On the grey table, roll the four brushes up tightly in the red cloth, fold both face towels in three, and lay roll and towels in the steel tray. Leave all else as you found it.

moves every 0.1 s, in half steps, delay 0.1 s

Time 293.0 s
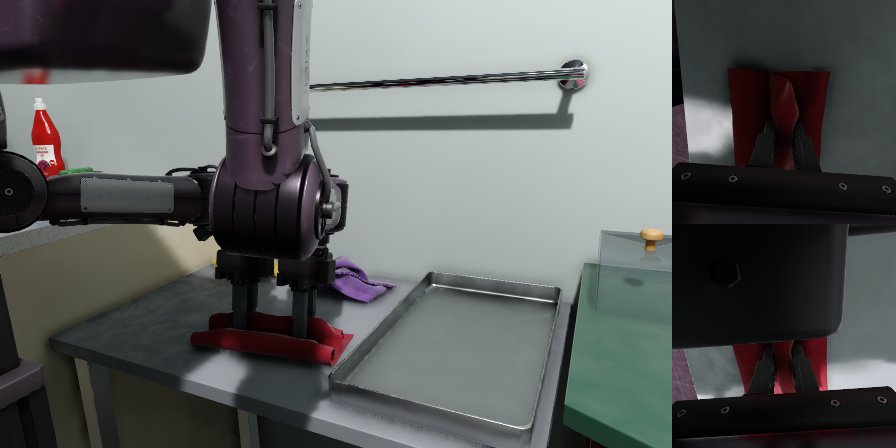C514 R485594436491597479537523590017e486524359 L459594446492597479537523590017e400525396

hold
R502502498503500497500 L498504498504500499500
R502504498507500496500 L498506498508500498500
R499506496509500496500 L497510497509500496500
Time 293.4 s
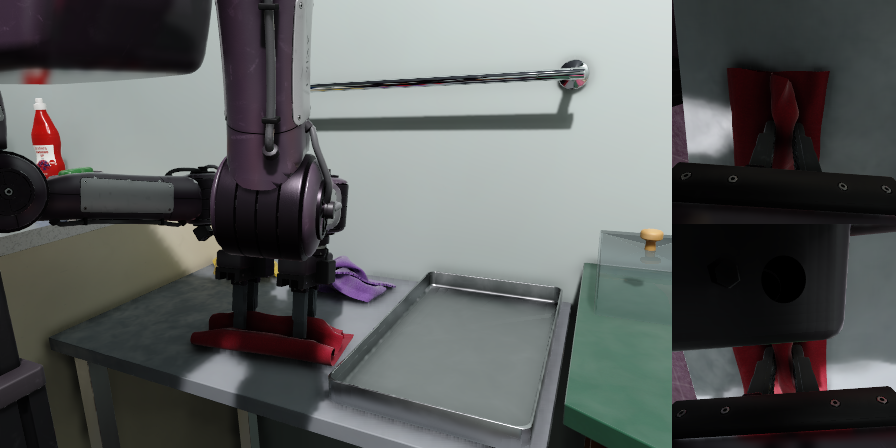C514 R485595436492598480538521590017e486524359 L459595446492598480537522590017e399525396

R499508496507500496500 L497512497509500496500
hold
L497514497
hold
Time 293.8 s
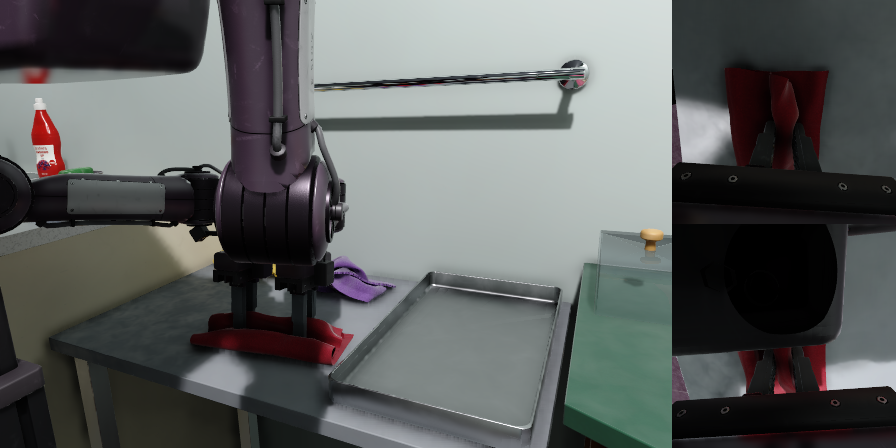C514 R485595436494599485538516591017e488525356 L459594446494599485538516591018e396525396

hold
hold
hold
R497512488500500500510 L494520491500500500510
R494516483498500500518 L493526485498500502518
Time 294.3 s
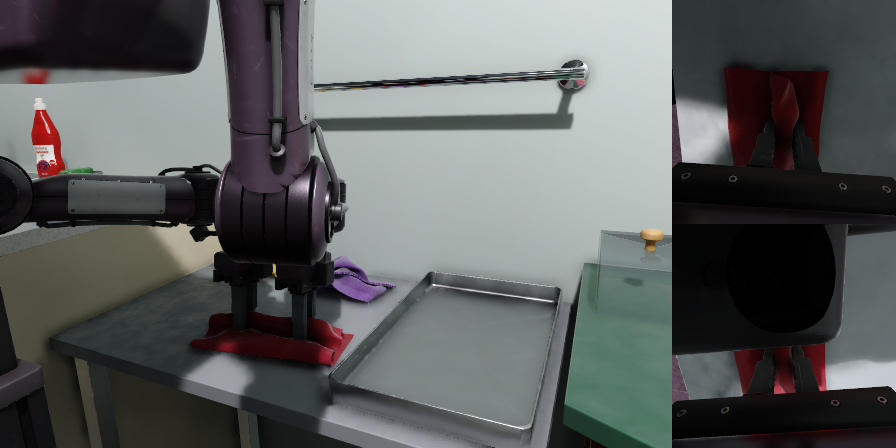C514 R485595436494599485538516591017e488525357 L459595446494599485538516591018e396525396

R493516479494500501500 L490526482497500503500
R493516479490498502530 L489524478493500504530
R493514477492498502500 L489522476493500504500
R493508479494500501529 L487520476495500503538
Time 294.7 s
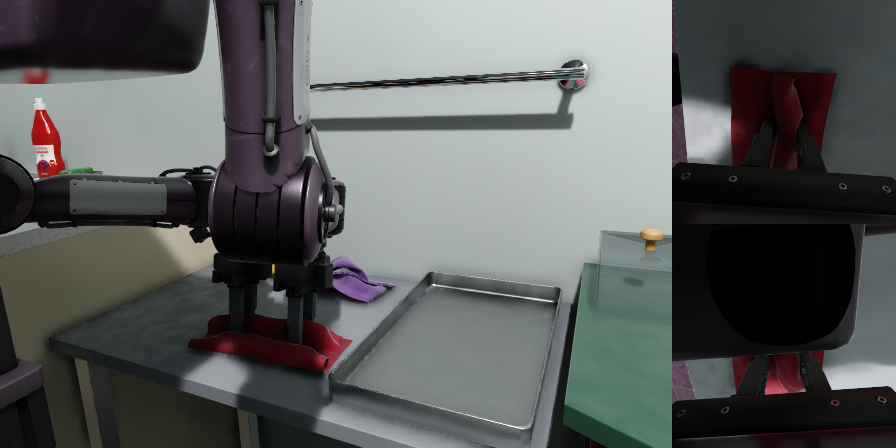C514 R484595434492598481537520591040e487525357 L458595444492598481537520591032e397525395

R493506479 L492506481
R494504483 L492508483
R495504489 L494510489
L494510491
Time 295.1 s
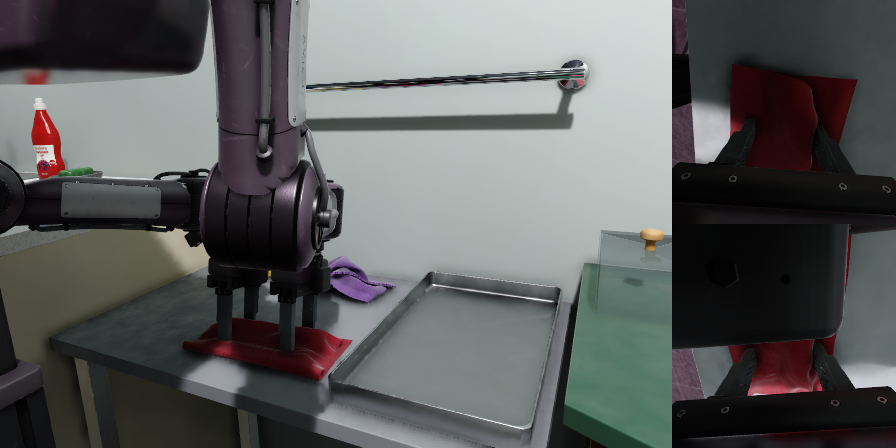C514 R483596430492598480537521590062e486525354 L457596441492598481537520591062e396525393

hold
hold
hold
R499502494 L494504493
R499498494 L494500493
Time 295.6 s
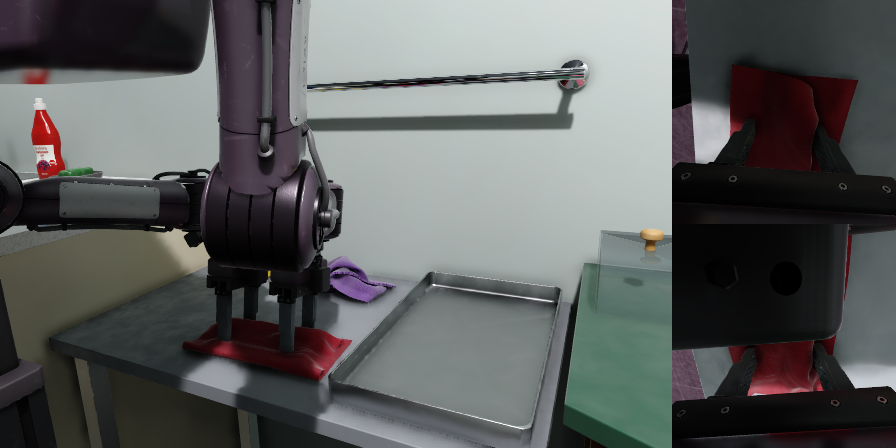C514 R483596430492598480537521590062e486525354 L457596441492598482537520591062e395525393

hold
hold
hold
hold
R500488498502502500500 L504500501498502500500
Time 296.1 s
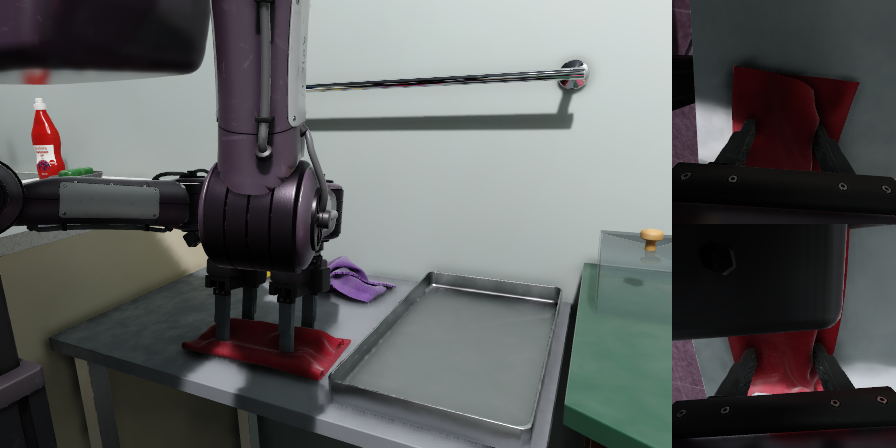C514 R483595429492598480537522590062e485525353 L456595441492598481537521590062e395525392

R500478498503504497500 L509498502498504500500
R502476498505506497500 L509496502496506501500
R502480500505506497540 L504496499498506500540
R503484503507502496540 L501496496500504500540
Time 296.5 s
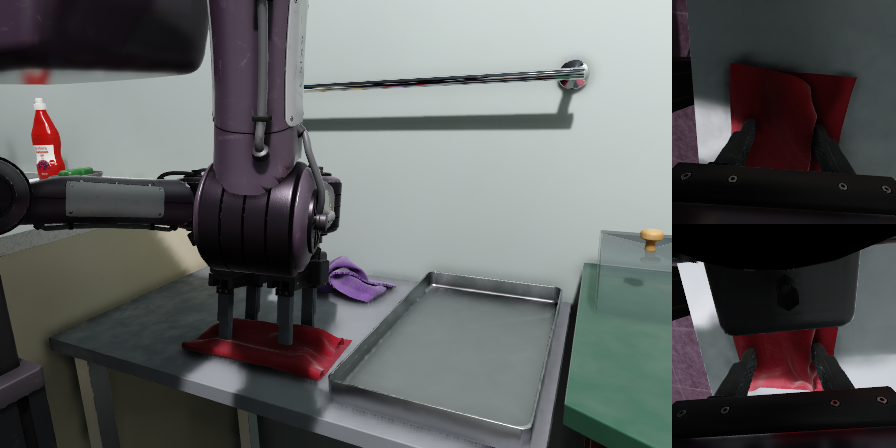C514 R483592430492598482539520590062e485525351 L457595441491597480539522589062e397525393

R505484511509500496540 L498496492502502498540
R508484519509500496540 L495496489503500497540
R512486526507500496540 L492498483504500499529
R515490532507500496536 L490498482504500499500
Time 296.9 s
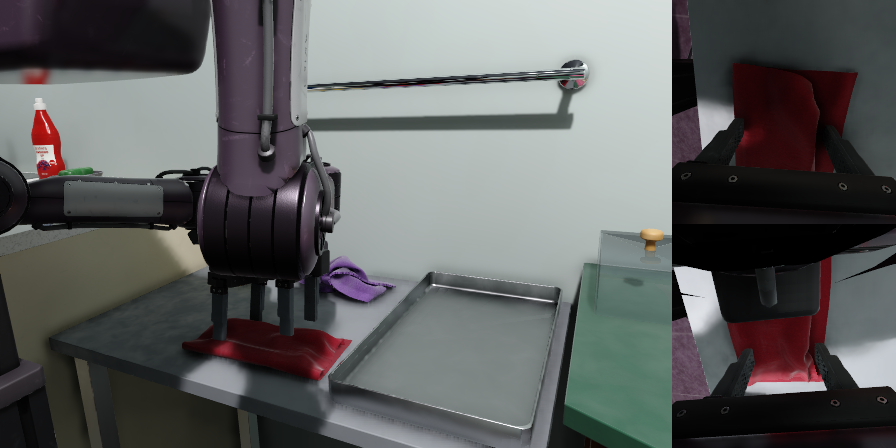C514 R484588432495599488542513590074e486525350 L457594440491598480542522588095e396525392

R516494533508500498500 L492500483
R514496536508500498500 L495500487502500498500
R513500540508500500500 L496500491503500497500
R512500546509500502500 L495500495508500498500
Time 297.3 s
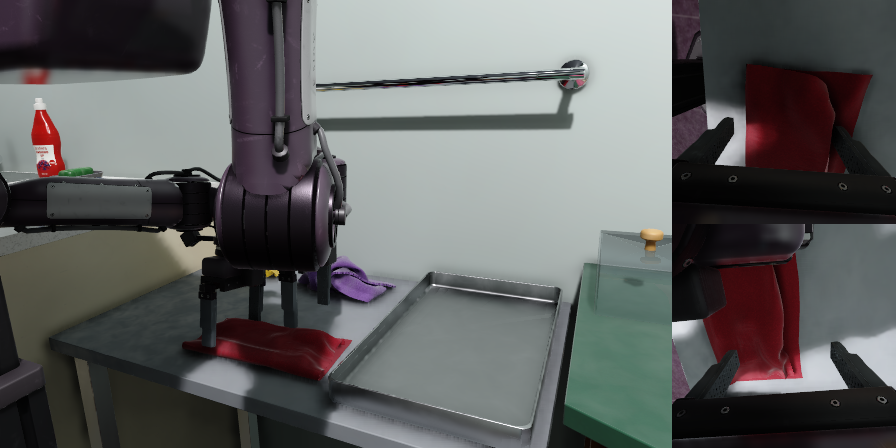C514 R487587439497600493542508590102e489525354 L456594437492598482542520589109e392525390

R509500551509500502500 L498502498509500496500
R507500550506500501500 L500506498511500494500
R504502546506500501500 L500506498511500495500
R498502537509500502500 L498508498511500495500
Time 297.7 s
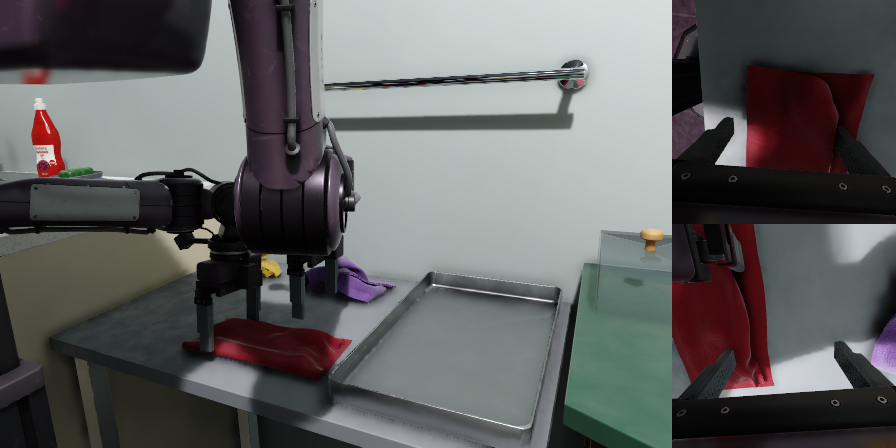C514 R490587450496600499542503591110e491524362 L456595436495599489542512590109e387525390

R495504526509500502500 L500508498511500494500
R492508512
R491514506504500499500
R490522502 L500500500
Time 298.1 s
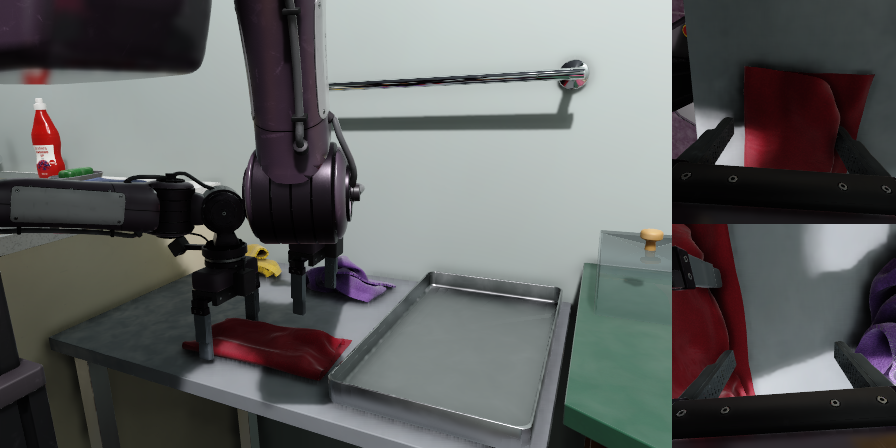C514 R489589457495600504542499591110e492523366 L455596436498600496543504590109e381525392

R490526502502500500500
R494516499
R498504498502500500500
hold
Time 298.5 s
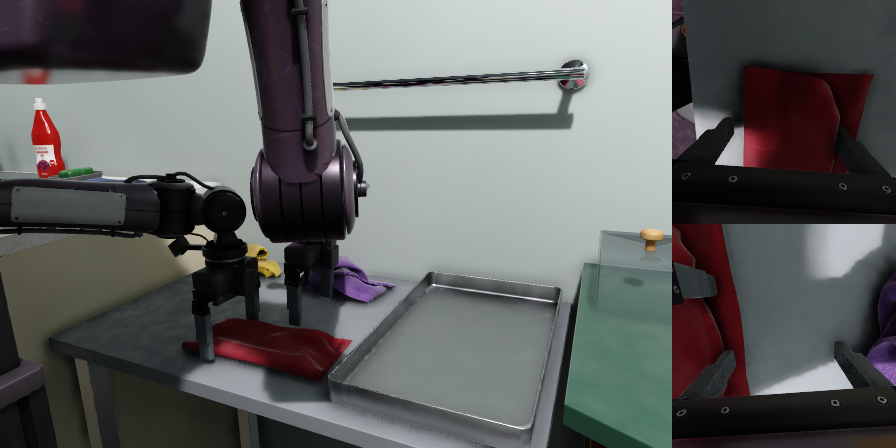C514 R487593458495600505542497591110e494523367 L455597436498600496543504590109e381525392

hold
R502502500500502500500 L506498501502498500500
R504504501 L515498503504498499500
R503506503 L519500502503500497500
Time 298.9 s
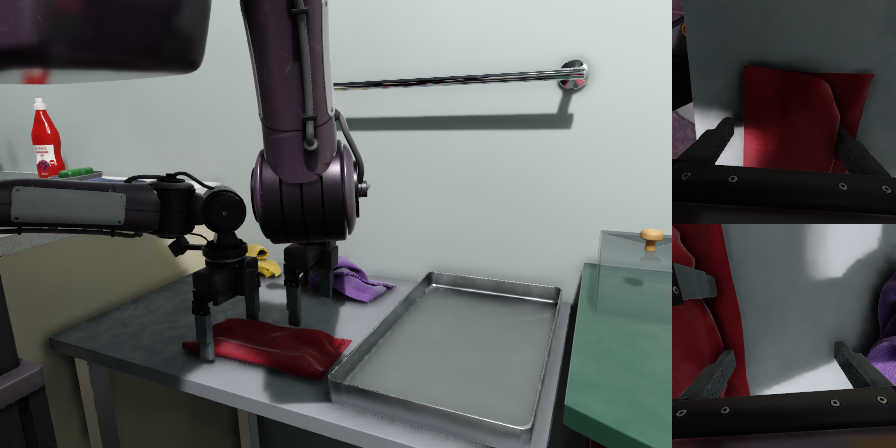C514 R487594458495600506542497591110e494523366 L456596436499600496542504591109e381525392

R502506502 L520500496501500496500
R500506500 L523498491499500494500
R500506498 L526498488498500492500
R500506498 L528500486499500494500
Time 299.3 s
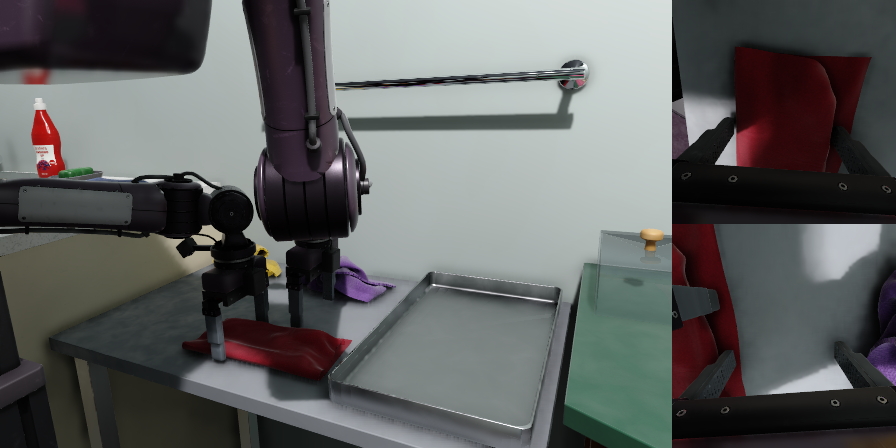C514 R488595458495600506543497590110e494523368 L460597436501600497542502591109e383525393

R500506498 L528500486497500495500
R500504498 L518500490
hold
hold
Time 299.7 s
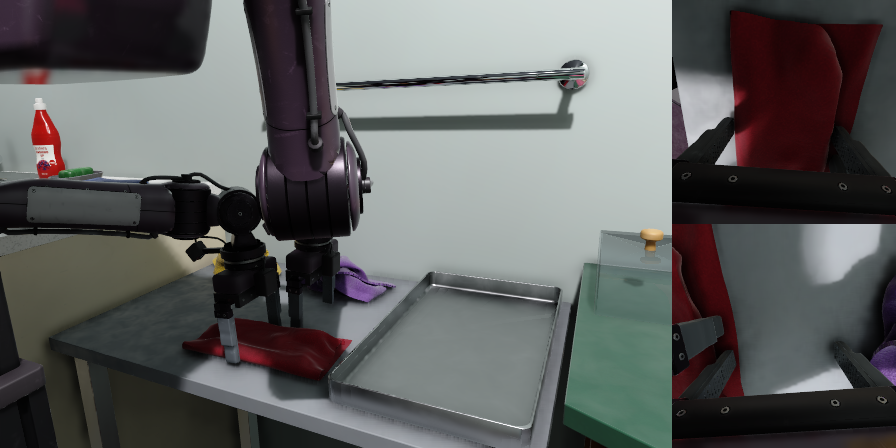C514 R488597458495600506543497590110e495523368 L466597434505600495542502591109e386525393

hold
R500500498
R500502498
R500504498
R500506498
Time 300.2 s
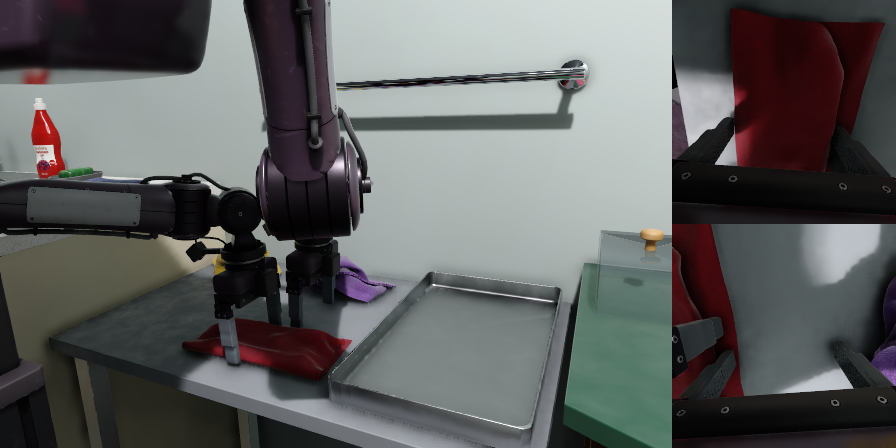C514 R488597458495600506543497590110e495523368 L466597434505600495542502591109e386525393

R500506498
R500506498502500500500
R500504500
hold
hold
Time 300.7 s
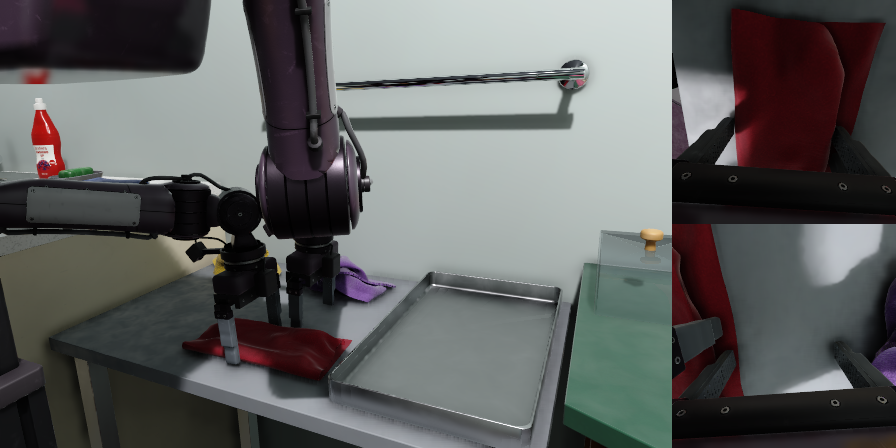C514 R488597458495600505543498590110e495523368 L466597434505600495542502591109e386525393

hold
R500502498 L497498495
L496498491
L495500487
L495500487
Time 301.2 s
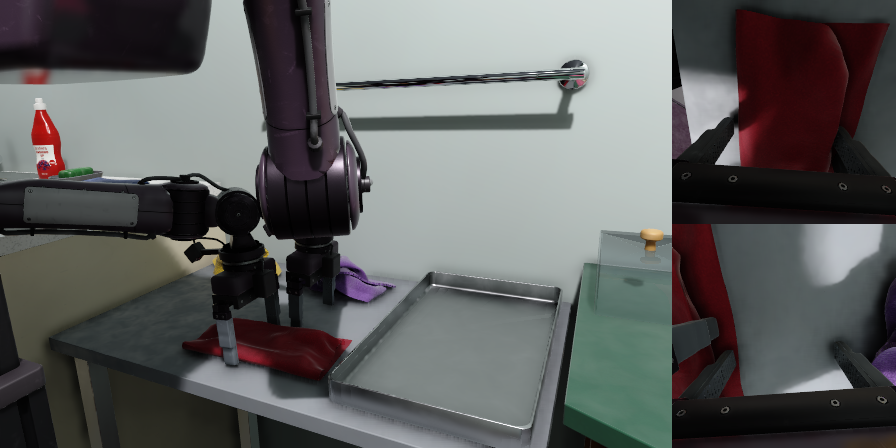C514 R488597458495600505543498590110e495523368 L465597432505600495542502591109e385525392

L493498487
R500504498 L494498489
L495500489
L495500487
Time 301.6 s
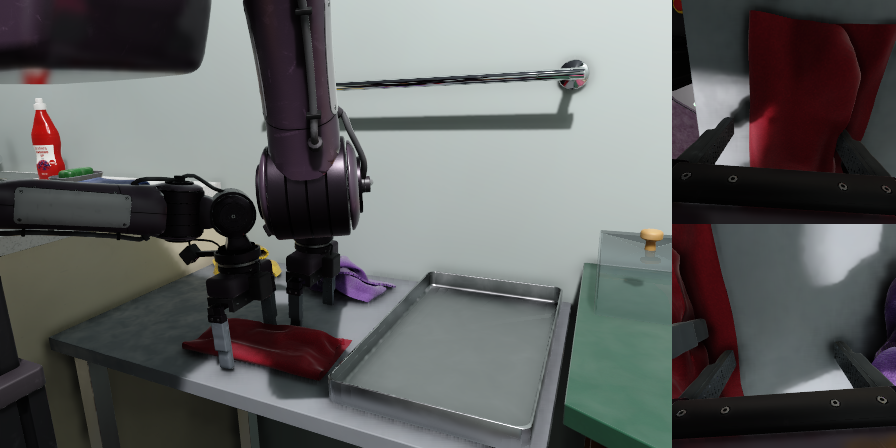C514 R488597458495600505543497590110e495523368 L464597430505600495542502591109e383525391

L495500487
L495500487
L495498487
L493498487
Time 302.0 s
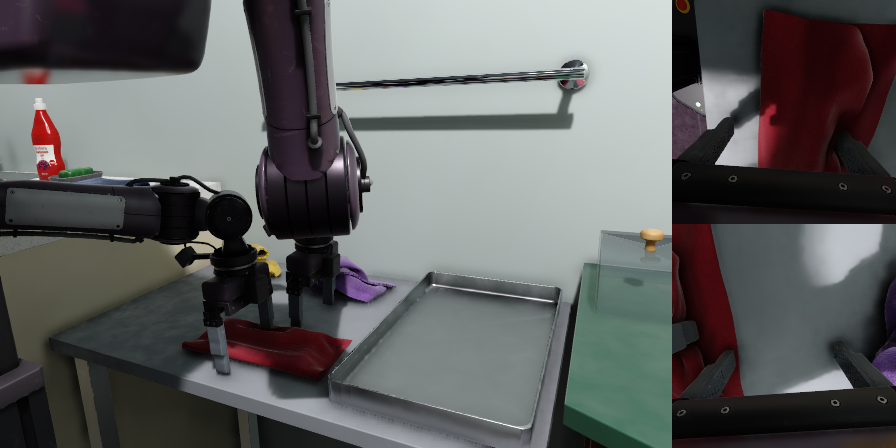C514 R488597458495600505543498590110e495523368 L463597428505600495542502591109e381525391

L494500489
L495500489
L495498487
L495498487
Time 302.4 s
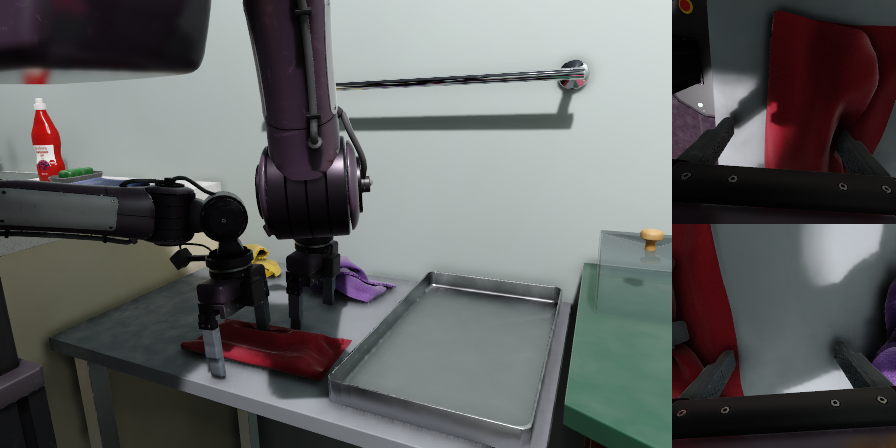C514 R488597458495600505543498590110e495523368 L462597425505600495542502591109e379524390

hold
hold
L500500498
hold
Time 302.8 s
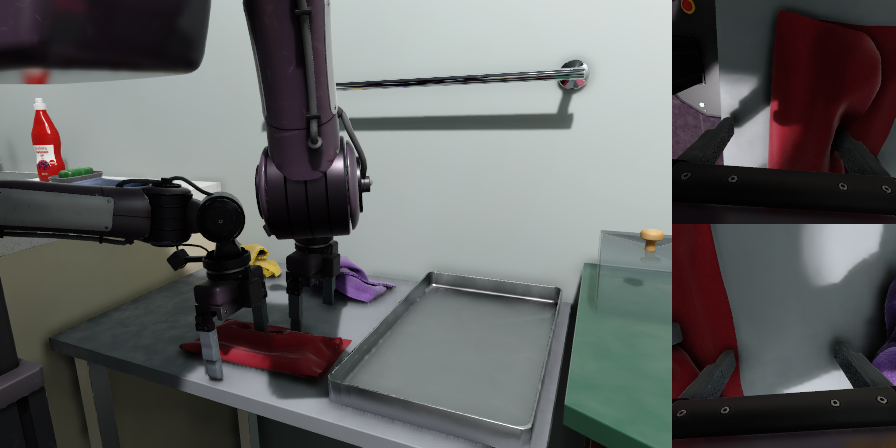C514 R488597458495600505542498590110e495523368 L462597424505600495542502591109e378524390

L500498500
R500496498 L501494504
R500488498 L503490505502500500500
R500488500 L503490503
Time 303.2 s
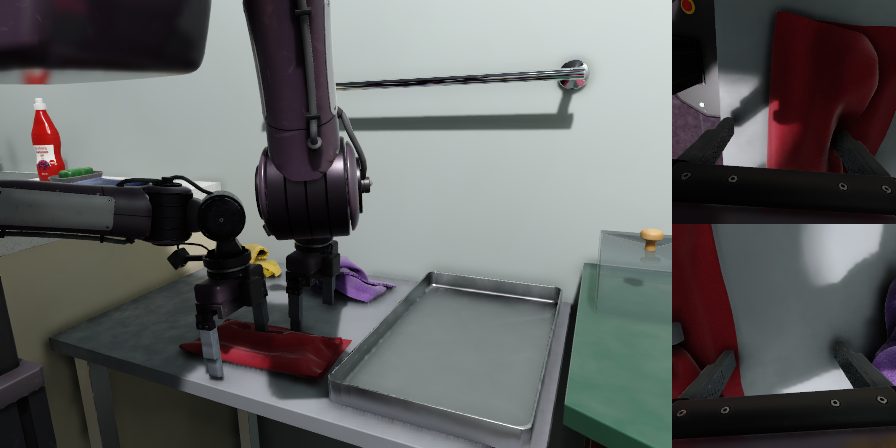C514 R488597458495600505543497590110e494523368 L462596424505600495542502591109e378524390

hold
R500498498
L500500498
R500496498 L500498498
R502480498 L498482500
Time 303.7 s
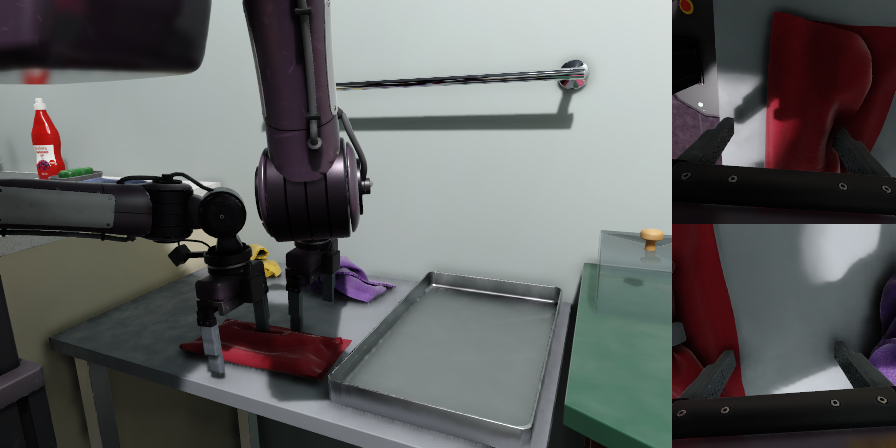C514 R488596458495600506543497590110e495523367 L462595425506600496542501591109e378524390

R505464497498500500500 L495464503
R507462494 L493464506498502500500
R509470494498500500460 L494472510498502500460
R512480489496500501460 L491482516500500502460
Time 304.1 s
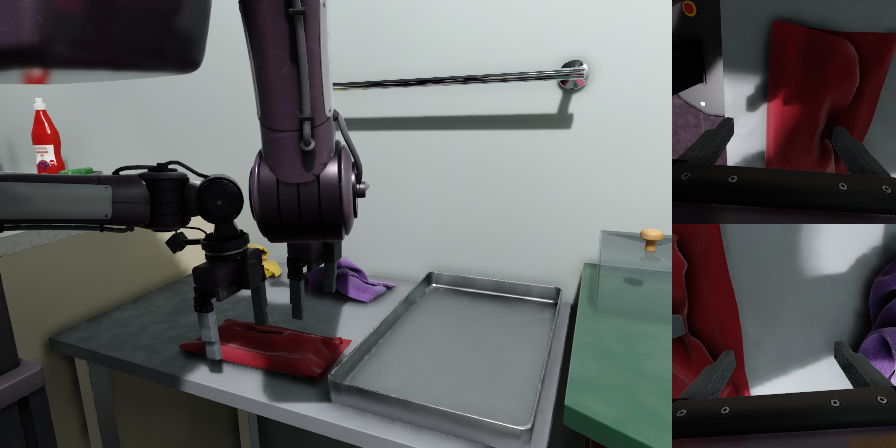C514 R489590458495600505543497590110e493523366 L461590426506600495542502591109e379524387

R515488484496500499460 L485490524501500504460
R516492478495500497500 L482492529501500504500
R516492472495500497460 L483494532501500504460
R512494471495500497460 L485496534501500504460
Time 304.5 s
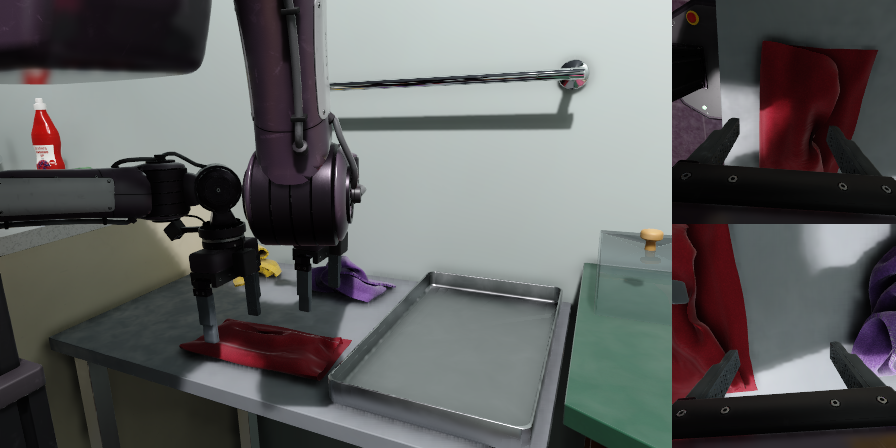C514 R492587455496600502543500590093e492524365 L458587431503600495543503590090e380524386

R507496474495500497460 L491498533501500506460
R499498476496500499460 L496498529499500504460
R495500477496500499464 L502498528498500502468
R491500475496500501500 L506500525498500502500
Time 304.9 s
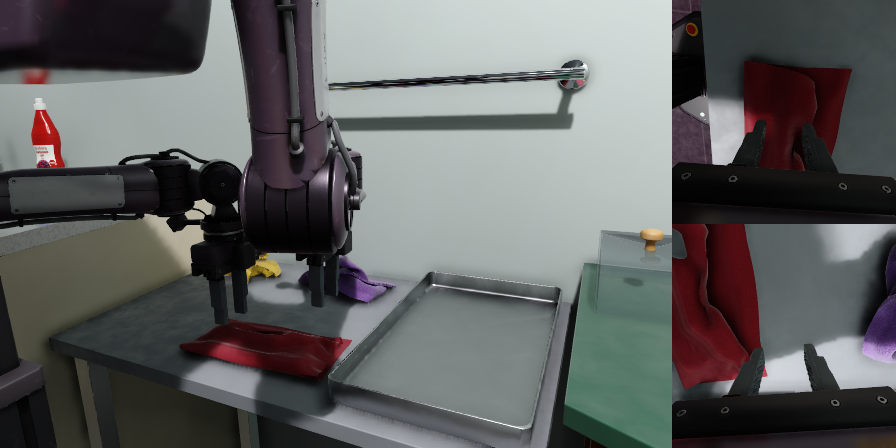C514 R494586450497600499542502591043e492524361 L456586437500600496543504590039e384525388

R490500474496500501500 L508500527498500502500
R487502470494500501500 L510500528498500502500
R487502470494500501500 L510502528497500503500
R485502468496500501500 L511502530497500503500
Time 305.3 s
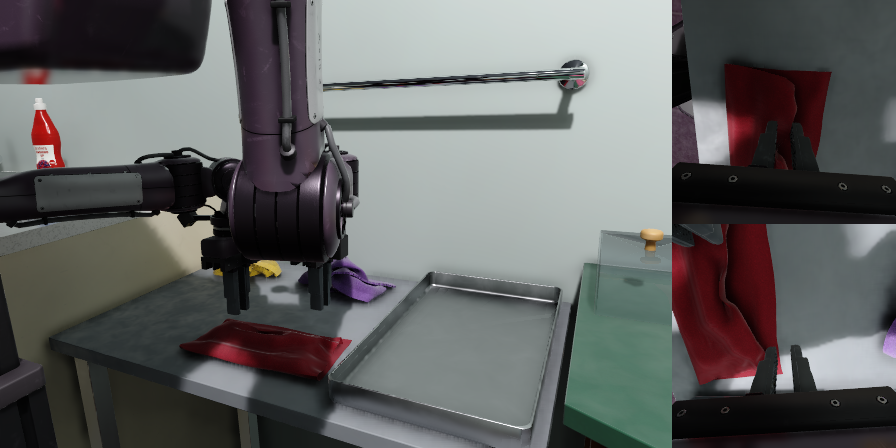C514 R492586444497600496543505590014e490525358 L458586444499600494543506590014e389525392

R485504468496500501500 L512502528498500502500
R489502480 L508502517
hold
R500498498
